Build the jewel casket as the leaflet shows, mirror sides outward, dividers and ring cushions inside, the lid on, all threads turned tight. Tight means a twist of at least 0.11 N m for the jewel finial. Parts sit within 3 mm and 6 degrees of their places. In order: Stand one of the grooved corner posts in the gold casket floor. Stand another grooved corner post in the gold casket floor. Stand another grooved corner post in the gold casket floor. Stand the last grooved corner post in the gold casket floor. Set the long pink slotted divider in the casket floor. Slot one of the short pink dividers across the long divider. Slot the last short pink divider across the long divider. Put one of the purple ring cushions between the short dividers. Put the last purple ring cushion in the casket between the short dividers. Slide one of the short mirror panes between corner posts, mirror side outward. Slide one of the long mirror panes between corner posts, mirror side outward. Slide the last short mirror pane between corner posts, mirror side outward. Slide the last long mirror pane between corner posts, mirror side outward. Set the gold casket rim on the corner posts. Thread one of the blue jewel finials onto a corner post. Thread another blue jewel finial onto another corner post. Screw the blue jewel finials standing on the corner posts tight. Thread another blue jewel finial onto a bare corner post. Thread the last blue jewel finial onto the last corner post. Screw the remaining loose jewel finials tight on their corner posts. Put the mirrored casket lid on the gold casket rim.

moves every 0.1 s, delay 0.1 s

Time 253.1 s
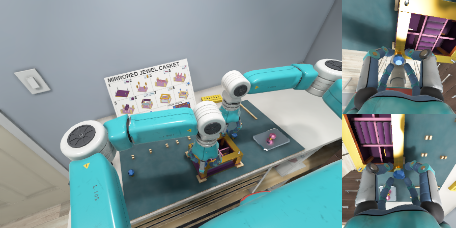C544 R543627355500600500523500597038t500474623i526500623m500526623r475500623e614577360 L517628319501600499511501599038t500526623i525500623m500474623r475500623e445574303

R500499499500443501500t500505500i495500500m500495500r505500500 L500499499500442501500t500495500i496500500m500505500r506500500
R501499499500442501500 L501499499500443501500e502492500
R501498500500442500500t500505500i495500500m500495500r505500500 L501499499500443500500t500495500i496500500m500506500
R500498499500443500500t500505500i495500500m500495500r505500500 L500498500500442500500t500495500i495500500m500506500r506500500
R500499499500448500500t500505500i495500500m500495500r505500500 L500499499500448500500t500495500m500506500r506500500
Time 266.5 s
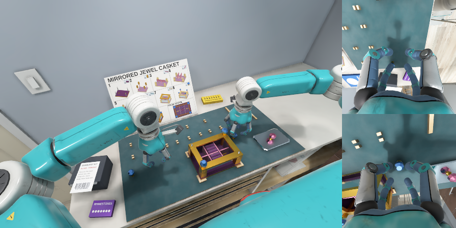C544 R558639364500600499577499436040t500473623i527500623m500527623r473500623e630581358 L472619322501600501594500466040t500527623i526500624m500474623r474500623e415572274

L459511500500450500500
L459515500500451500500
L461523500500453500500
L464532500500455500500
L475533500500464501500
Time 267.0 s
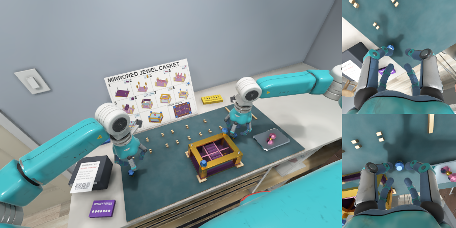C544 R558639364500600499577499436040t500473623i527500623m500527623r473500623e630581358 L451629323501600500585499553040t500527623i526500624m500474623r474500623e409576262

L487528499500476501500
L497517499501488500500
L500507499
hold
hold
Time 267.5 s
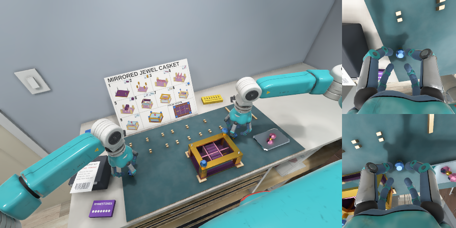C544 R558639364500600499577499436040t500473623i527500623m500527623r473500623e630581358 L445640323501600501564499577040t500527623i526500624m500474623r474500623e408580261

R501505500501500500500 L503505498499500500500
R502512500502500500500t500503500i496500500m500496500r505500499 L504512497t500496500i495500500m500505500r505500500
R501516500t500504500i495500500 L503516498499500500500t500495500i494500500m500506500r506500500
R500514499m500496500r505500500 L502514499t500495500i494500500
R500508499t500504500i495500500m500495500r504500500 L501508500t500495500i494500500m500506500r506500500
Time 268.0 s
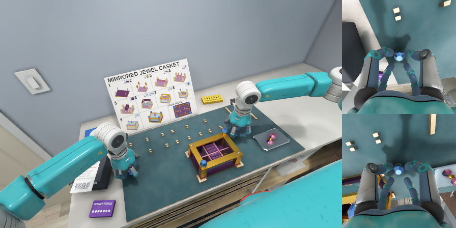C544 R559645364500600501577500436034t500476623i523500623m500524623r477500623e630584358 L446645323500600499564500577032t500523623i522500624m500478624r478500624e408583262

Rt500504500i495500500r504500500 Lt500495500i494500500m500506500r506500500
Rt500504500i495500500m500495500r505500500 L500499499t500495500i494500499m500506499r506500499
Rt500504500i495500500m500495500r505500500 Lt500495500i493500499m500506499r506500499
Rt500504500i495500500m500495500r505500500 Lt500498499i494500498m500505498r505500498
Rt500500501i499500500m500495500r500500499 Lt500492496i486500493m500514494r514500494
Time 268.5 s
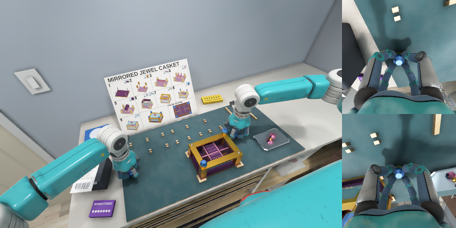C544 R559646364500600501577500436023t500481623i518500624m500518623r482500624e630585358 L446647323501600499564500577022t500517624i517500624m500483624r483500624e408583262

Rt500503498i494500497m500495497r506500497 Lt500486492i478500487m500521488r521500488
Rt500509495i485500492m500487493r515500493 Lt500484491i476500485m500524486r524500486
Rt500515492i478500487m500480488r522500488 Lm500523486
Rt500515492i477500487m500479488r523500487 Lt500486492i477500486
R500497499i478500487 L501497499
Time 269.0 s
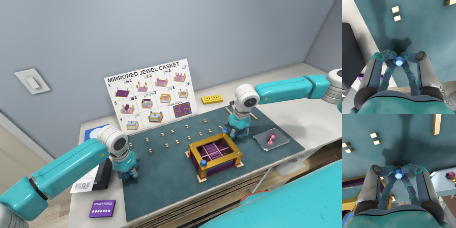C544 R559646364500600501577500436020t500483622i516500623m500516622r483500623e630585358 L446647323501600499564500577019t500516623i516500623m500484623r484500623e408583262

R500490499500498500500 L501489499500499500500
R500481499500493500500 L502478500500495500500
R501475498500478500500e500484500 L509466503501483500500e503483504
R500473497500462500500 L519458506501471500500
R499473494500452500500 L532460511500459500500
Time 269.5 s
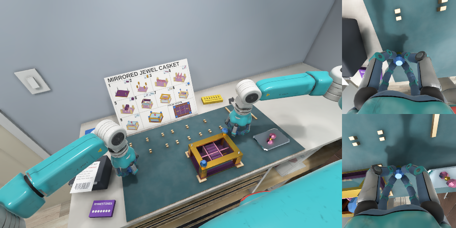C544 R559638363501600501589500455019t500483622i516500623m500515622r483500623e630579358 L449637324501600500550500587019t500516622i516500623m500484623r484500623e409577264

R499475492500448500500 L542468514500451500500
R498479490500447500500 L546477516500447500500
R498482488499446501500 L546483515500446500500
R498484487499446501500 L545488515500447500500
R498485486500446500500 L545491516500447500500e528490535
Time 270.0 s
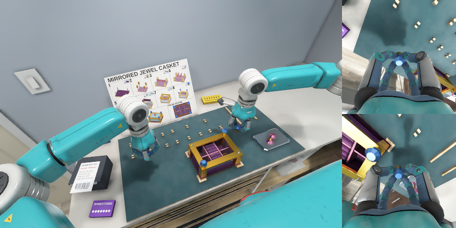C544 R557627358499600500583501556019t500483622i516500623m500515622r483500623e630576358 L474623331501600499453501588019t500516622i516500623m500484623r484500623e421573282

R497487484500446500500 L547493516500446500500
R496489483500447500500 L549494516501447500500
R496491482500446500500e494496502 L552497517501449500500
R497492482500446500500 L552499518500453500500
R497494481499446500500 L542504514500464499500
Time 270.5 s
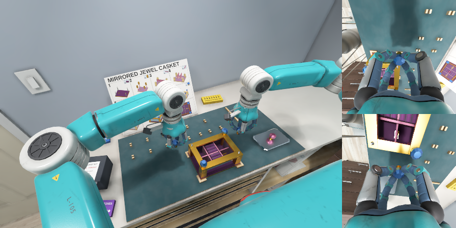C544 R555622350500600500507500600019t500483622i516500623m500515622r483500623e626574358 L498621339500600499402500522019t500516622i516500623m500484623r484500623e441568300

R497495480499446500500i479499488r522499488 L528508509501477499500
R495495479500446501500 L513506504501489500500
R496496478500447501500
R496498476500447500500i479499488r522499488
R495500475500449500500i479499488r522499488
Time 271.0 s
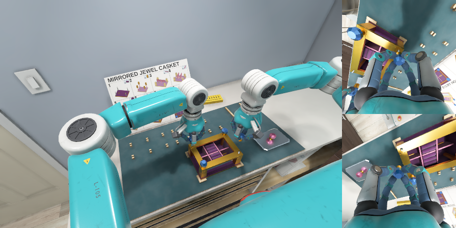C544 R553620340500600499420501560019t500483622i516500623m500515622r483500623e621576359 L509624342500600500400500493019t500516622i516500623m500484623r484500623e447569303

R496504480500459500500i479499488r522499488e487505501
R498508486500471500500i479499488r522499488e493504501
R500506492500484501500i479498488r522498488e497504500
Ri479498488r522498488
Ri479498488r522498488
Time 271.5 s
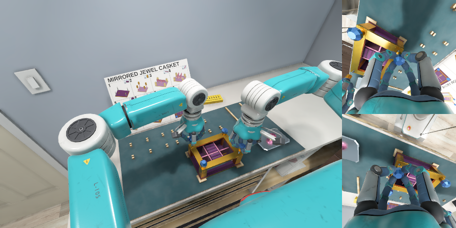C544 R551623332501600500400501507019t500483622i516500623m500515622r483500623e617578360 L508624342501600500400501493019t500516622i516500623m500484623r484500623e447569303

R500498500500500500500i479498488r522498488
Ri479498488r522498488
Rt500515492i479498488r522498488
R500499499i479498488m499481489r522498488 L500499499
R499501499i479498488r522498487 L501501499499500500500
R498503499i479498488r522498487 L501504499
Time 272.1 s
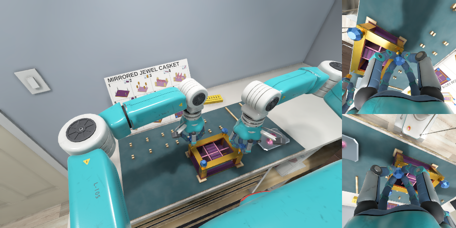C544 R551623332500600499400500507019t500483622i516500623m500515622r483500623e617579360 L508624342501600500400501493019t500516622i516500623m500484623r484500623e447570303

R499503500501500500500i479498488m499480489r522498488 L501505499
R499503500i479498488m499480489r522498488 L500505499
R500503499i479498488m499480489r522498488 L500504499
R500504499i479498488m499481489r522498488 L500505499
R500504499i479498488m499481489r522498488 L500505499
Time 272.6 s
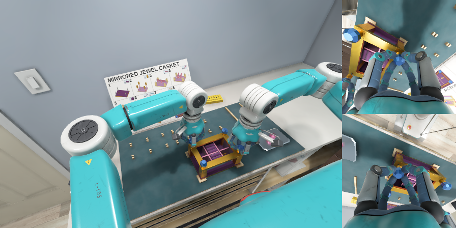C544 R550626332501600500400501507019t500483622i516500623m500515622r483500623e616580360 L509627342501600499400501493019t500516622i516500623m500484623r484500623e447571304

R500504499i479498488m499481489r522498488 L500504499
R500498499i479498488m499480489r522498487 L500498499
Ri479498488m499480489r522498487
Ri479498488m499480489r522498487
Ri479498488r522498487
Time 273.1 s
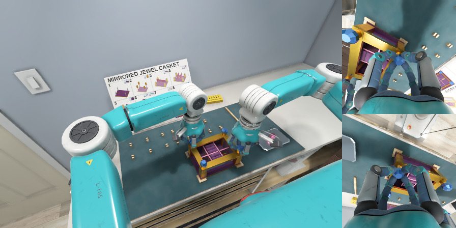C544 R550626332501600500400501507019t500483622i516500622m500516622r483500623e616580360 L509628342501600499400501493019t500516622i516500623m500484623r484500623e447572304

Ri479497488r522497487
Ri479497488r522497487
Ri479497488m499480488r522497487
Ri479497488m499480488r522497487 L500500500
Ri479497488m499480488r522497487 L500502500
Ri479497488m499480488r522497487
Ri479497488m499480489r522497488 L500499500
Ri479497488m499480489r522497488
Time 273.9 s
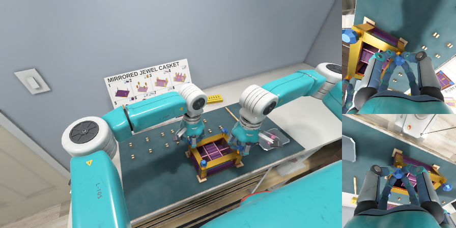C544 R550626332501600500400501507019t500483622i516500622m500515622r483500623e616580360 L509628342501600499400501493019t500516622i516500623m500484623r484500623e447572304

Ri479497488m499480488r522497487 L500499499
Ri479497488m499480488r522497487
Ri479497488m499480488r522497487
Ri479497488m499480488r522497487
Ri479497488m499480489r522497487
R500499500i479497488m499480489r522497487
R499499500i479497488m499480489r522497487
Ri479497488m499480488r522497487
R499499499i479497488m499480488r522497487
